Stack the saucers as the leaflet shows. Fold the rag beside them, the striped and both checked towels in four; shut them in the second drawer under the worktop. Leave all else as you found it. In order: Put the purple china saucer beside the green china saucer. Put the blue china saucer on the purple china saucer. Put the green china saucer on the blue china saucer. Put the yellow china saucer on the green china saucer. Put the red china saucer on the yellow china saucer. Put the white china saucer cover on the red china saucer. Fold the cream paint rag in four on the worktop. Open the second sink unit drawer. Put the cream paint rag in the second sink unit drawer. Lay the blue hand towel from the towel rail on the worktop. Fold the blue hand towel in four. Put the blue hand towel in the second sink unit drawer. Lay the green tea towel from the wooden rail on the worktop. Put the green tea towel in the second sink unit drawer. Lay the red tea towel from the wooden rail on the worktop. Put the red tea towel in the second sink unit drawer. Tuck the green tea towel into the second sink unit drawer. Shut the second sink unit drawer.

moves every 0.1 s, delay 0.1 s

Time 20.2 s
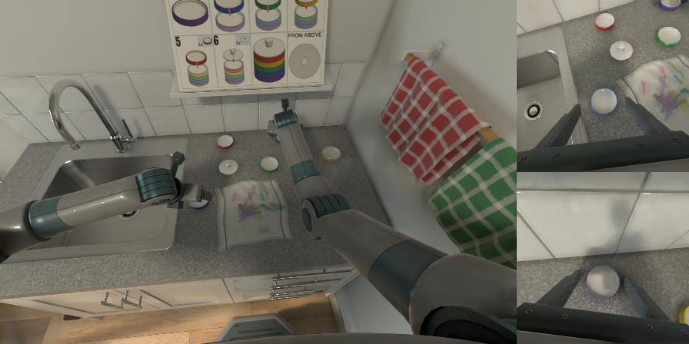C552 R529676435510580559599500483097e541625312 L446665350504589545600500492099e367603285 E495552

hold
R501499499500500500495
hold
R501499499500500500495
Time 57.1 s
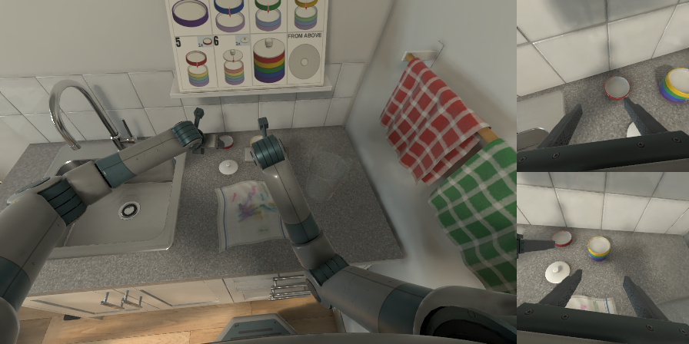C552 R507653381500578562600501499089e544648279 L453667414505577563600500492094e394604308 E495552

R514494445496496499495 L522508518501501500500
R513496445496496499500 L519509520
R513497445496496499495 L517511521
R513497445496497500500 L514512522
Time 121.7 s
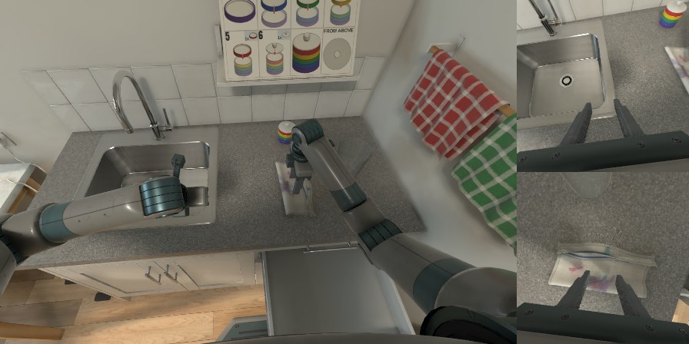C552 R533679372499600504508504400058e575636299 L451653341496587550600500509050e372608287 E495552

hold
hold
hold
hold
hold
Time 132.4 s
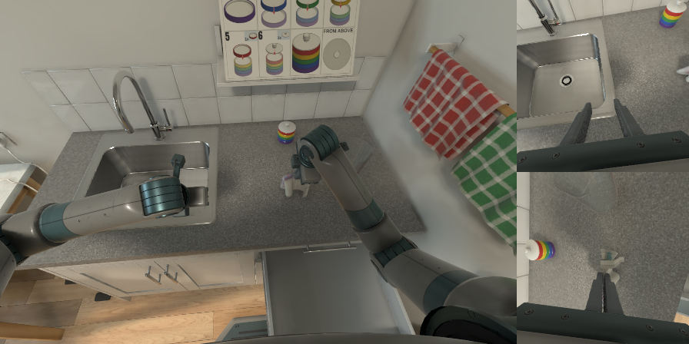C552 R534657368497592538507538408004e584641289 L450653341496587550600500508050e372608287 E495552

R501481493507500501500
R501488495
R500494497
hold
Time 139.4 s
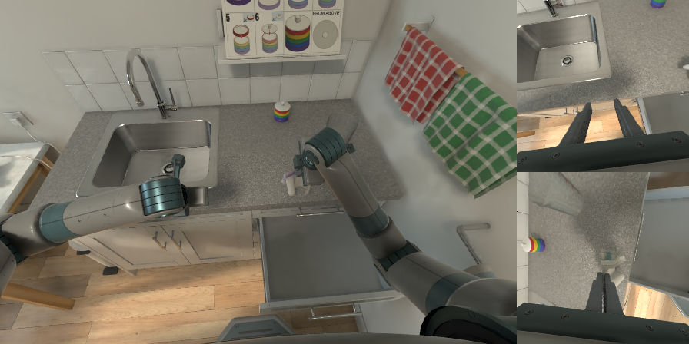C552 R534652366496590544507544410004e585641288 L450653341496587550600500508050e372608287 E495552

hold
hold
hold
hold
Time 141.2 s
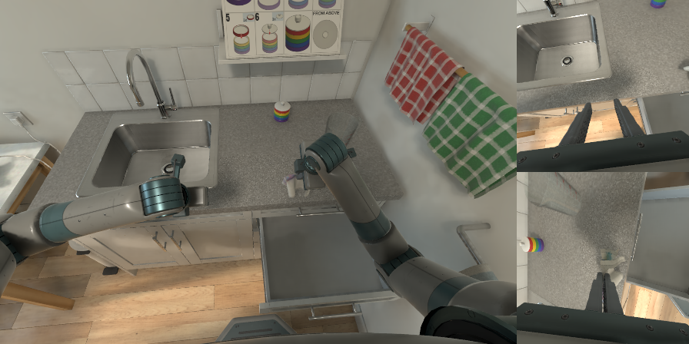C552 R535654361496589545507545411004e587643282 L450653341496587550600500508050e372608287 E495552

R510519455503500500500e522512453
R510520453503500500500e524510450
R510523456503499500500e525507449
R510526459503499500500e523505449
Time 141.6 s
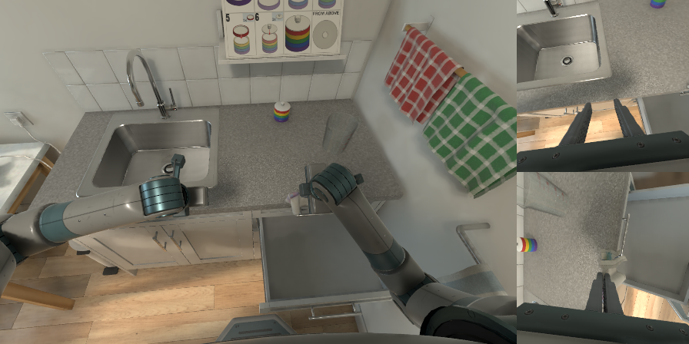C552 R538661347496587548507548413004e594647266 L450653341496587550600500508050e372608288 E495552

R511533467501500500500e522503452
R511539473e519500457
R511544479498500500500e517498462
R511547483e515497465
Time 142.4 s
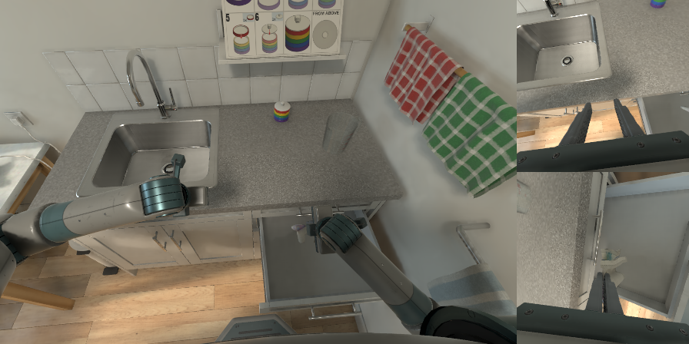C552 R545689334496587548507548413004e605646241 L450653341496587550600500508050e372608288 E495552

R514549499508500501500e508496471
R514548502509500501500e505497473
R512547507512500501500e498499476
R508546512514500501500
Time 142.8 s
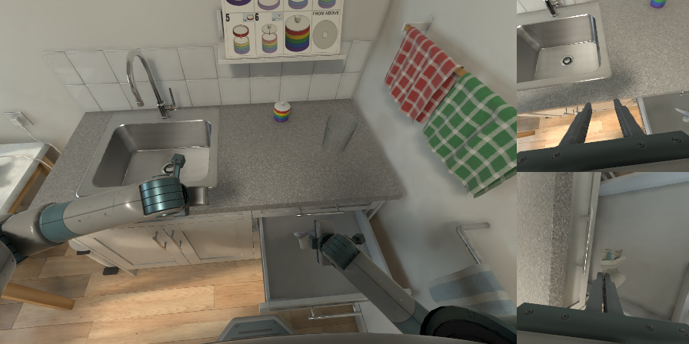C552 R550706335496582557507557418004e607645232 L450653341496587550600500508050e372608288 E495552

R504544517517500502500
R501542521520500502500
R499541524521500502500
R497538527521499501500
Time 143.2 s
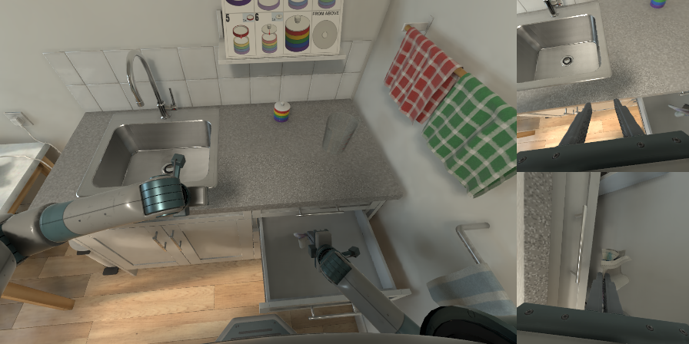C552 R551721342494569572505572431004e598649225 L450654341496587550600500508050e372608288 E495552

R496534531518499501500e443518500
R495530535514499501500
R495524538510500501500
R495518537508500501500
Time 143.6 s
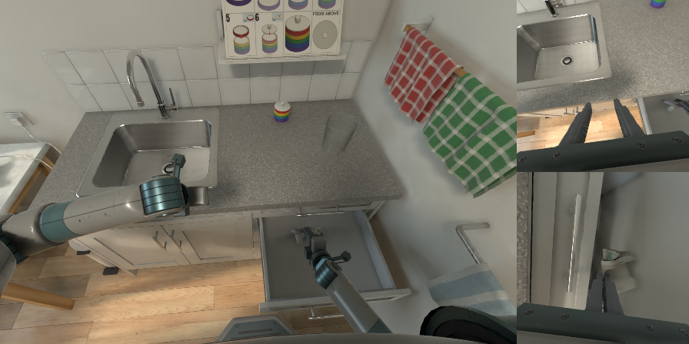C552 R550731354493555583505583445004e580654227 L450654342496587550600500509050e372608288 E495552

R496513531506500501500
R497509523
R498505514502500500500
hold
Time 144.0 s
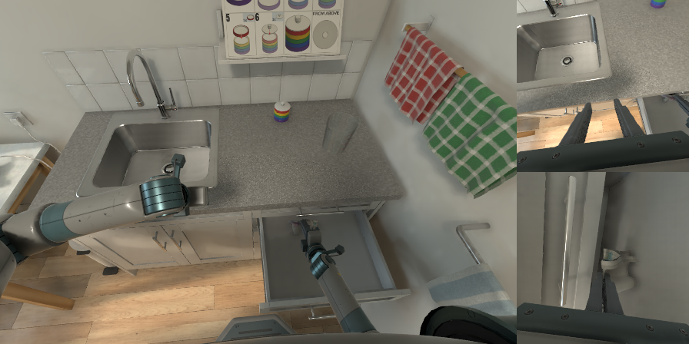C552 R549735362492550586505586450004e568656233 L451654341496587550600500508050e372608288 E495552

hold
R501500500
hold
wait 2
R501503495499501500500
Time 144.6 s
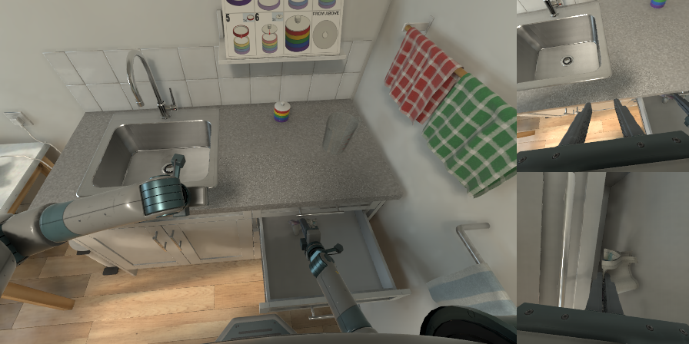C552 R549736363492550586505586450004e567657234 L450654341496587550600500508050e372608288 E495552

R501507490498501500500
R502513484496501500500
R502516481495500500500
R503519479494500500500
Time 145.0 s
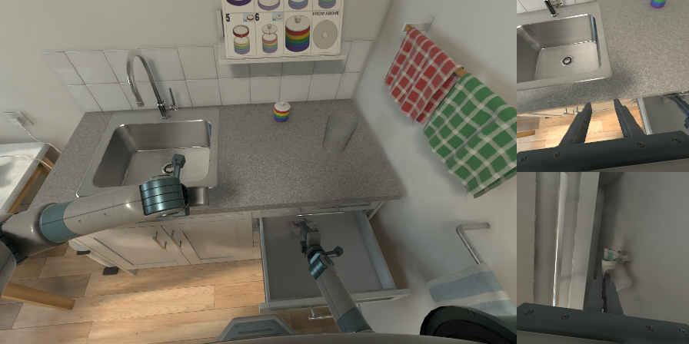C552 R549739359493553584504585447004e567656232 L450654341496587550600500508050e372608288 E495552

R502521478494500499500
R502522478494500499500
R502522478493500499500
R502522478493500500500e514499501
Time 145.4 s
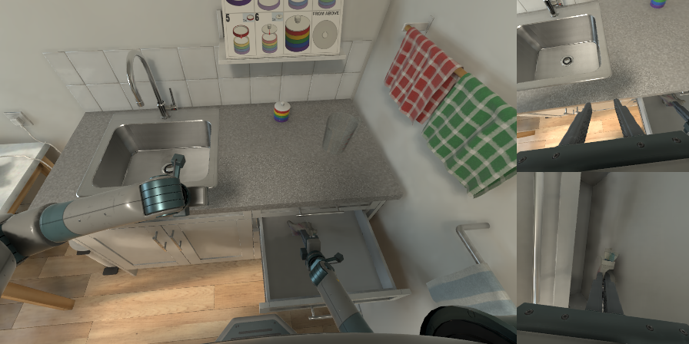C552 R550747352494559580505581441004e569656231 L450654341496587550600500508050e372608288 E495552

R502522478492500500500e517499503
R503521479492500500500e516499504
R503519481493500499500e513498505
R502515485494500499500e510499505
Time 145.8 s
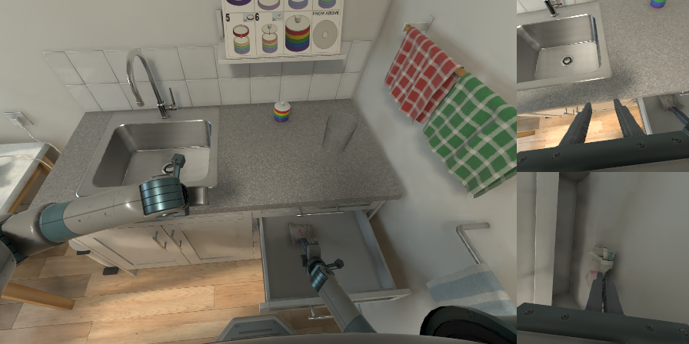C552 R550754345494566575505575434004e573656231 L450653341496587550600500508050e372608288 E495552

R501511489495500499500
R500506493497500500500
hold
hold
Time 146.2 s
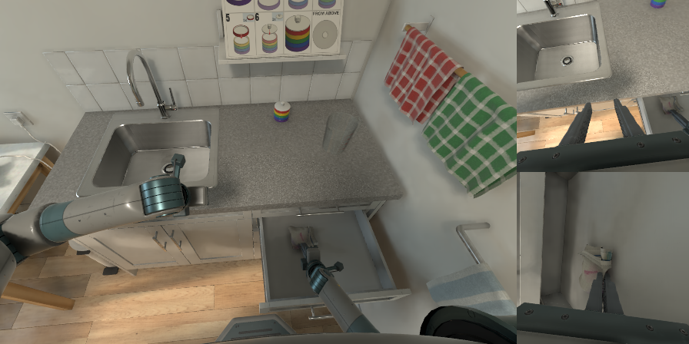C552 R550756343494569572506572431004e575655232 L450653341496587550600500508050e372608288 E495552

hold
hold
R501499498500500500508
R501497496500499500517
R501495493499499500500
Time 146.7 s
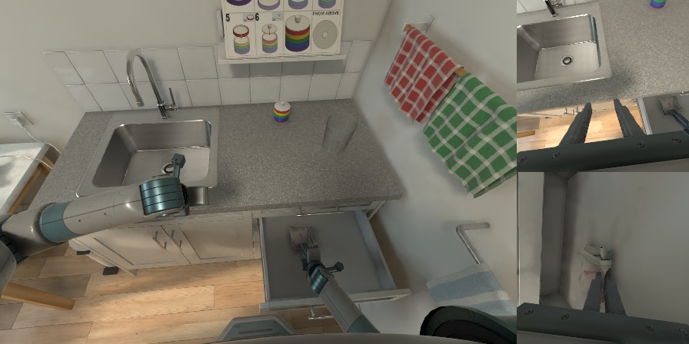C552 R550756343494569572506573431019e576655232 L450653341496587550600500508050e372608288 E495552

R501495488498499500505
R501491486
R500488485498500500508
R499486485
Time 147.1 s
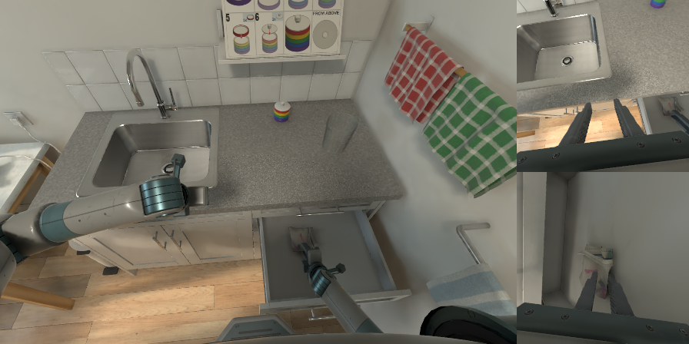C552 R551753339494570571506571430032e580654228 L450653341496587550600500508050e372608288 E495552

R498485486498500500513
R496484487498500500500
R495483488497500500510
R494484488497500500500
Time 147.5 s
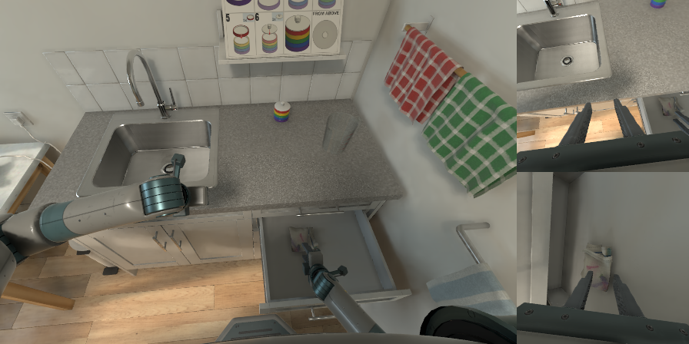C552 R549749335494572569506569428055e585653225 L450653341496587550600500508050e372608288 E495552

R495485490497500500505e514495498
R495488492e512496499
R496491494e509497500
R498494496499500500500e505499500
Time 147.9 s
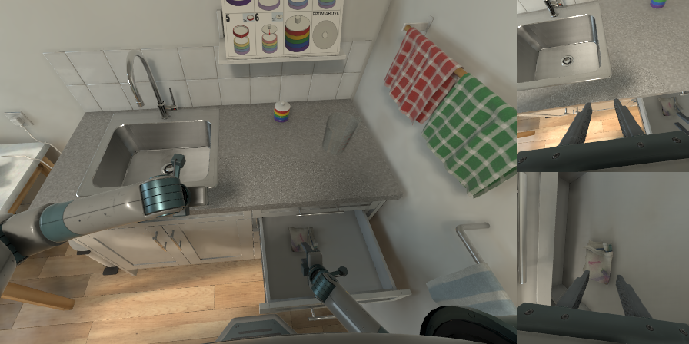C552 R548745332494574567506567426060e589651224 L450654342496587550600500508050e372608288 E495552

hold
hold
hold
hold
R501501502496500500497
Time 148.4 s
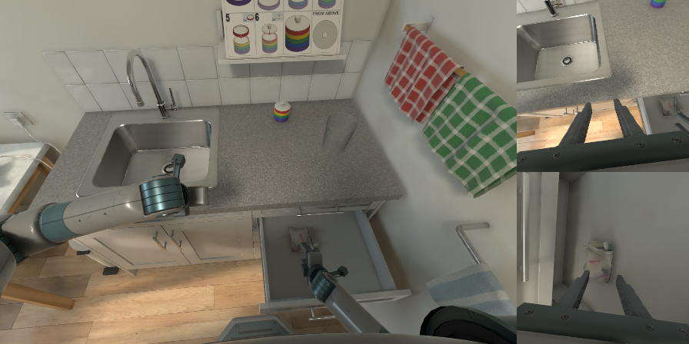C552 R548744332494574566506567426060e590651223 L450653341496587550600500509050e372608288 E495552

R501502505491500499491
R502503509486500499500
R503504510482500498495
R503505510479500498500
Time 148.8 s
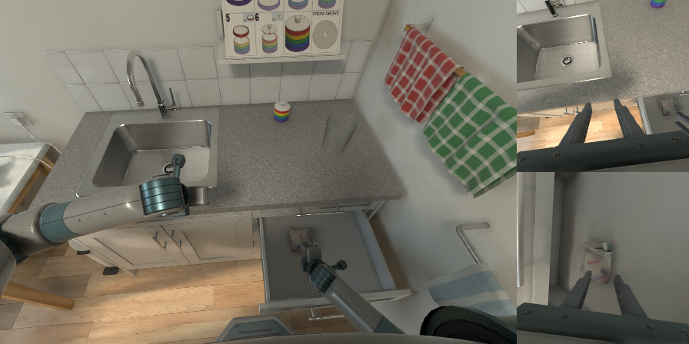C552 R548745334495582556507557418046e594651233 L450653342496587550600500508050e372608288 E495552

R503506510477499498497
R502509510477499498500e503495560
R503512510477499498500
R503517510477500498500
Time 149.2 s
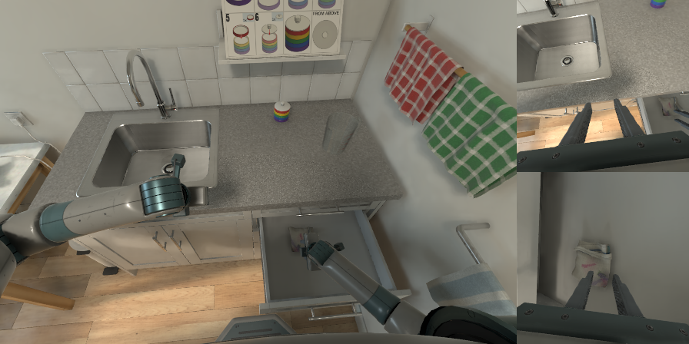C552 R549748337497594534508534406043e595650251 L450654341496587550600500509050e372608288 E495552

R502520509478500498500
R500521507483500499500
R500521505488500499500
R500518503493500500500
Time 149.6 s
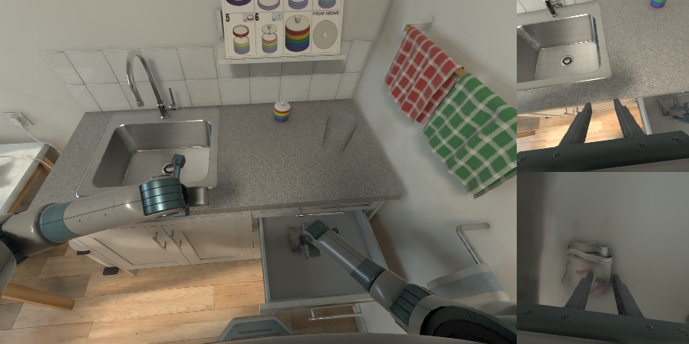C552 R549755340499599514509514401043e589649266 L450654341496587550600500509050e372608287 E495552

R501515501
hold
hold
hold
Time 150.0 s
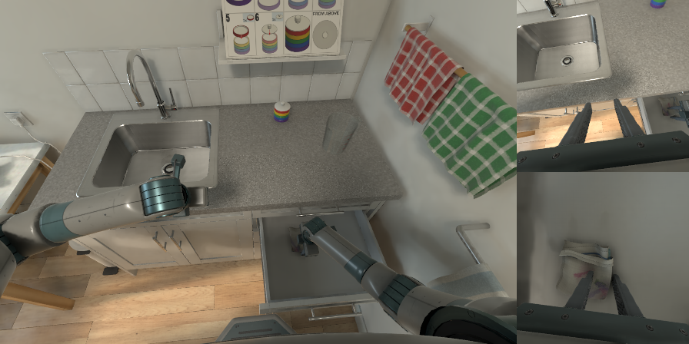C552 R549759341499599510509510401043e586649269 L450654341496587550600500508050e372608288 E495552

hold
R501502500501500500485
hold
hold
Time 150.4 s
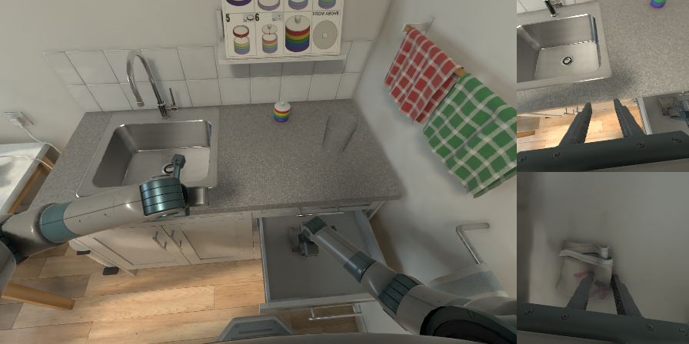C552 R549759341499599510509510401028e586649269 L450654341496587550600500508050e372608288 E495552

R500501500
R500501499501500500490
R500501499501500500490
R501501500500500500495
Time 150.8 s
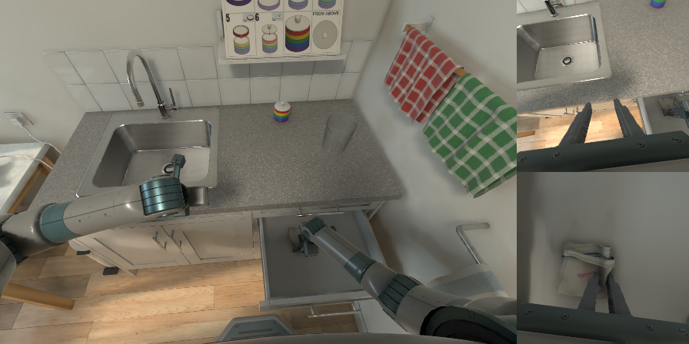C552 R549759341499599510509510401018e586649269 L450654341496587550600500508050e372608288 E495552

hold
hold
hold
hold
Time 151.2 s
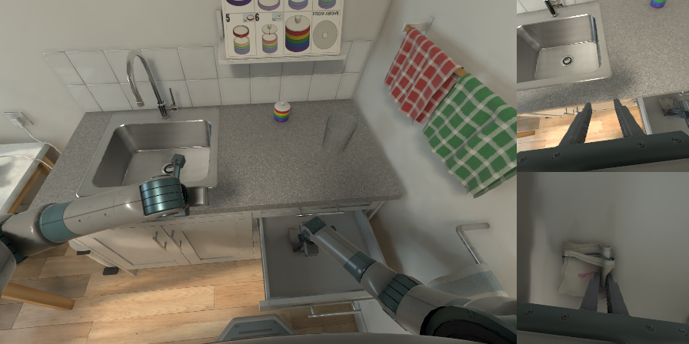C552 R549759341499599510509511401014e586649269 L450654341496587550600500508050e372608288 E495552

hold
R501502498500500500493
R501502498500500500493
hold
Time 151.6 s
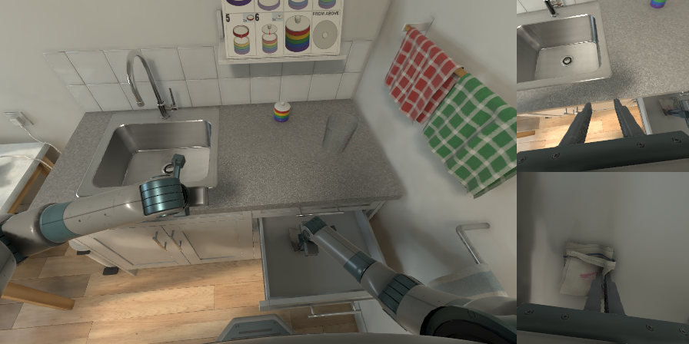C552 R549759341499599511509511401007e586649269 L450654341496587550600500508050e372608288 E495552

R501502498
hold
hold
hold
hold
hold
hold
R501501498
hold
R501502498
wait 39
R501493497500496499500
R502485495500491499500
R503473494500485498490
R504465494500481498500
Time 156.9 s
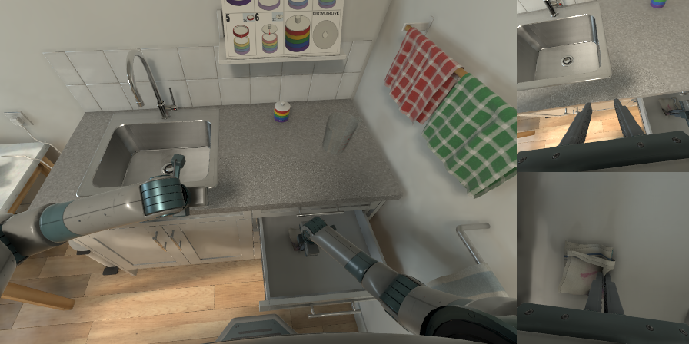C552 R550756340499599511515511402005e589648268 L450654341496587550600500508050e372608287 E495552

R504462494500479498500
R505464494500477498500
R507471493500477498500
R509478493500477498500e527487506
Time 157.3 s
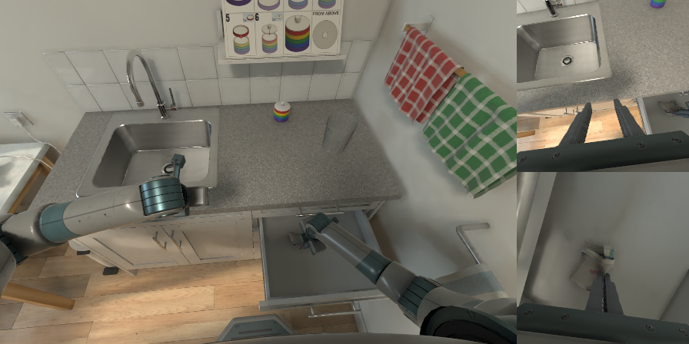C552 R551745339499599511538510408004e599645267 L450653341496587550600500508050e372608288 E495552

R510484493500477497500e525487508
R511487494500477497500e523487508
R511489494500477498500
R512490494500477498500
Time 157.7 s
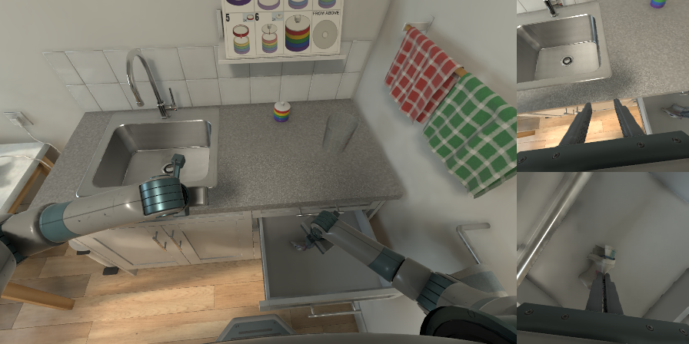C552 R554739337500599511561509422004e607640269 L450653341496587550600500508050e372608288 E495552

R512490493500477498500
R512490493500477498500
R513490494500477498500
R512491494500477498500
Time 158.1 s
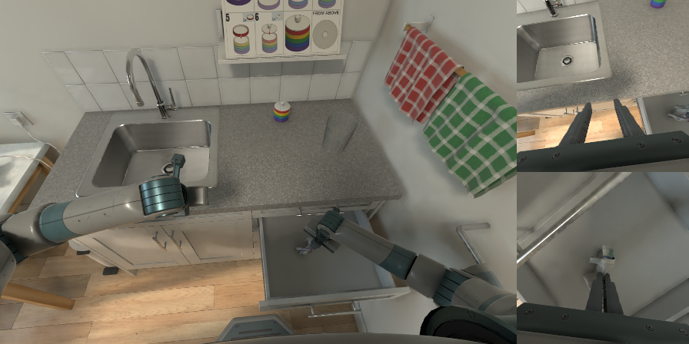C552 R558736335499599511580507440004e614636270 L450653341496587550600500508050e372608288 E495552

R515490495500477497500
R514491494500477498500
R502500500500500500500
R501500499
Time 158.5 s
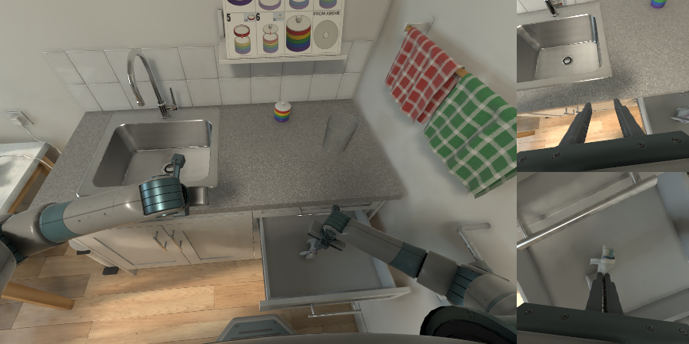C552 R561734334499599511588506454004e618634271 L451653341496587550600500508050e373608288 E495552

hold
hold
hold
hold
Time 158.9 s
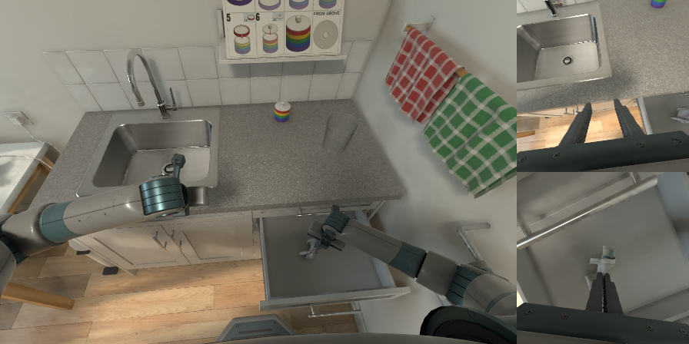C552 R561734334500599511589506454004e617634271 L451653341496587550600500508050e373608288 E495552

hold
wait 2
Re495506493
Re489513484
R501500499e483519476
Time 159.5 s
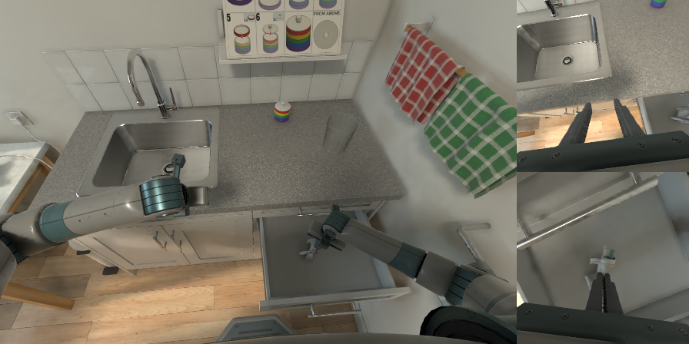C552 R561734334499599511589506454004e617636269 L451654341496587550600500508050e374608288 E495552

Re479521473
Re475522472
Re472521473
Re469521473
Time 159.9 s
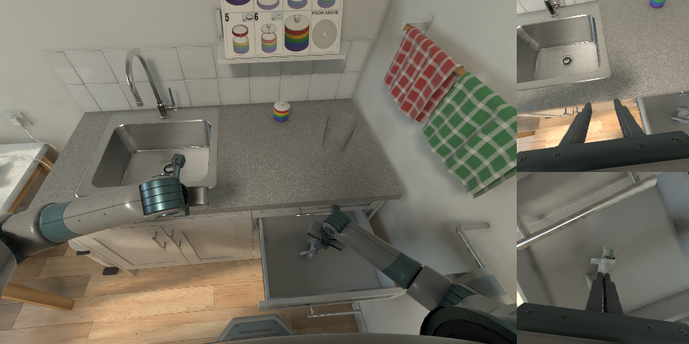C552 R560734334498599511589506454004e607642260 L450653341496587550600500508050e371608288 E495552

Re466520475
Re464519476
Re462518477
Re462517480
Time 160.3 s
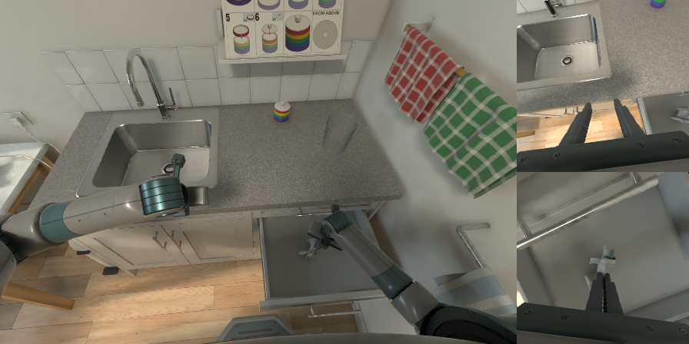C552 R560734334499599511589506454004e597649251 L450653341496587550600500508050e372608288 E495552

Re471512486
hold
hold
hold
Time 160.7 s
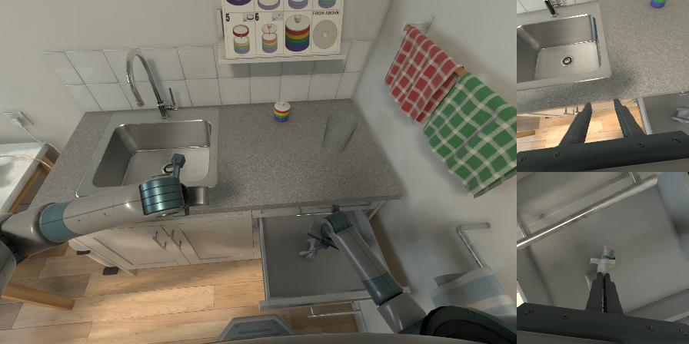C552 R560734334499599511589506454004e590652248 L450653341496587550600500509050e372608288 E495552

hold
hold
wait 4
R503498499499497497500
R505497498498493494500
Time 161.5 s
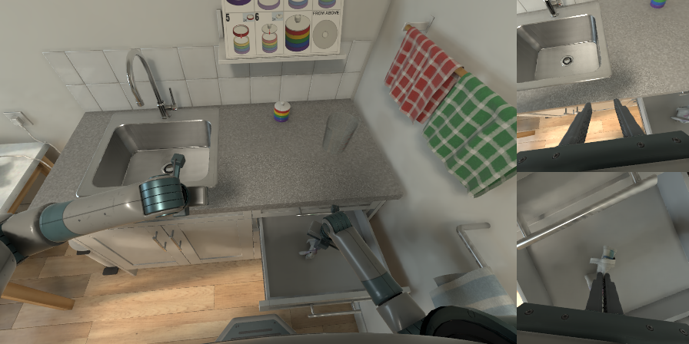C552 R561734334500599511589505454004e590652248 L450653341496587550600500508050e372608288 E495552

R508496497497489491500
R510495496497486488500
R511494496496485486500
R511494496496484485500
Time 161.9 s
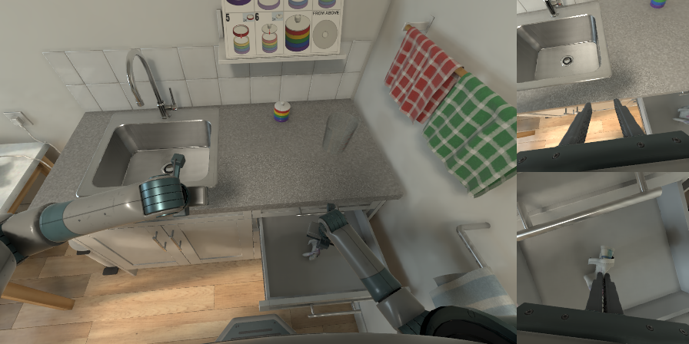C552 R564733333511599508594492467004e592651251 L450653341496587550600500508050e372608288 E495552

R512493497496484485500
R512493497495484485500
R512493497495484485500
R512493498495484485500
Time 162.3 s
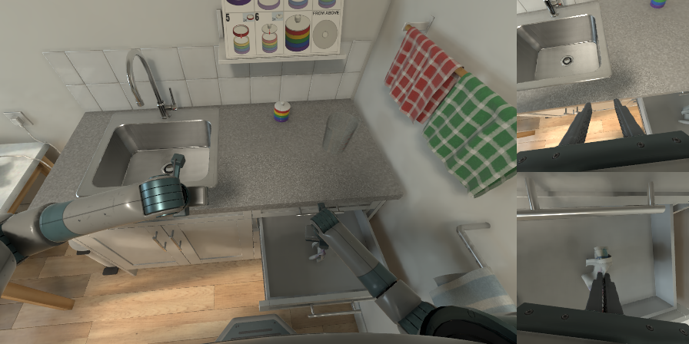C552 R567731332526596507596475486004e593650256 L450653341496587550600500508050e372608288 E495552

R512494497495484485500
R512495498496485485500
R512497498497489483500
R513500498498494481500
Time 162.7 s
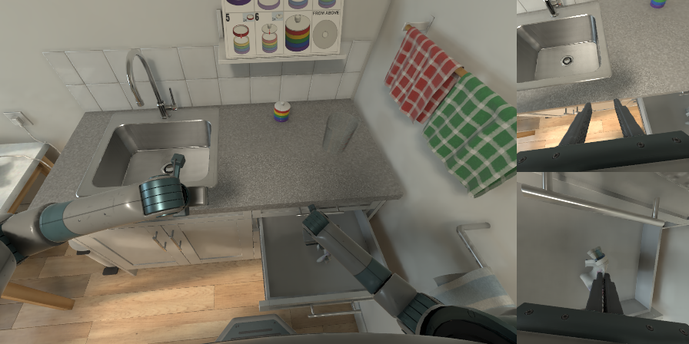C552 R571729332542591508591458503004e593649259 L450653341496587550600500508050e372608288 E495552

R513502498499498479500
R513502499499500478500
R514503498500500477500
R513502499500500478500
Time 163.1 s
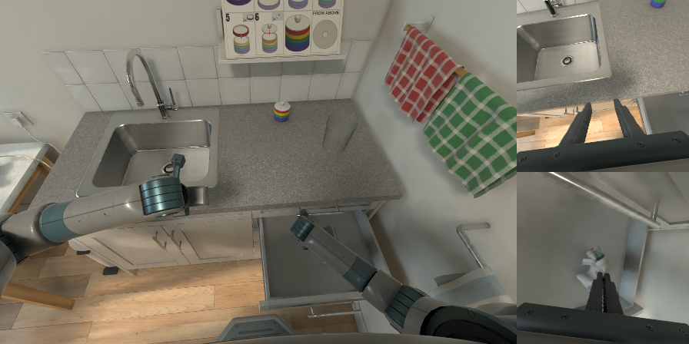C552 R576730331562578507578437505004e585650264 L450653341496587550600500509050e372608288 E495552

R512502498500500479500
R510501499500500482500
R508501499500500485500
R506500499500500489500
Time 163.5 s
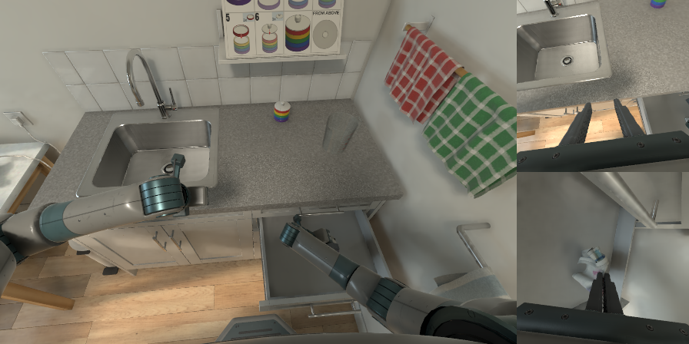C552 R579731331578562507562422505004e577651268 L450653341496587550600500509050e372608288 E495552

R504500499500500493500
hold
hold
hold
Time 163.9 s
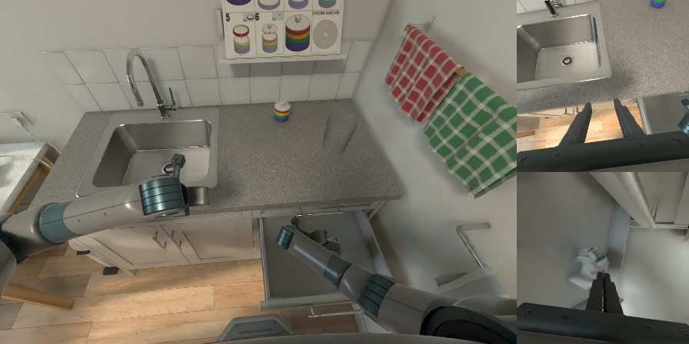C552 R580732331581558507557418505004e574651270 L450653341496587550600500508050e372608288 E495552

hold
hold
hold
R499499500
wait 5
R499503500501500500500
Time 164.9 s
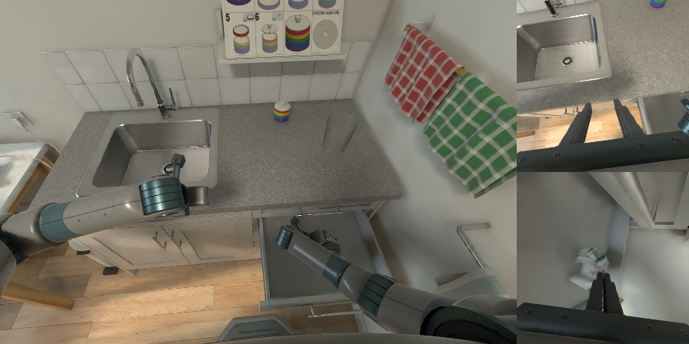C552 R580731331581558507557418505004e574651270 L450653341496587550600500508050e372608288 E495552

R498507501
R496512502502500500500
R495515503
R493516503502500501500
